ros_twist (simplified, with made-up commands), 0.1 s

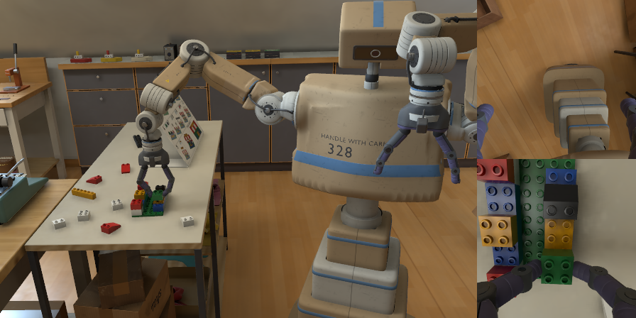R 228 -602 59, 1 0 -100, -40 92 0, 25, tips 0 -20 145, 0 21 145. L 388 128 292, 0 0 -100, 0 -100 0, 126, tips 0 75 146, 0 -74 147. Base. Camera 1283 96 666, -86 -34 -38, -36 93 -3

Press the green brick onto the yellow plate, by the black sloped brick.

right_twist: {linear: {x: -0.004, y: 0.001, z: 0.002}, angular: {x: 0.00, y: 0.00, z: 0.00}}
right_gripper: {position: 0.010}
right_thumb: {thumb_x: 0.000, thumb_y: 0.000, thumb_z: 0.000}
right_index: {index_x: 0.000, index_y: 0.000, index_z: 0.000}
left_twist: {linear: {x: 0.000, y: 0.000, z: 0.000}, angular: {x: 0.00, y: 0.00, z: 0.00}}
left_gripper: {position: 0.126}
left_thumb: {thumb_x: 0.000, thumb_y: 0.000, thumb_z: 0.000}
left_index: {index_x: 0.000, index_y: 0.000, index_z: 0.000}
cmd_vel: {linear: {x: 0.000, y: 0.000}, angular: {z: 0.00}}
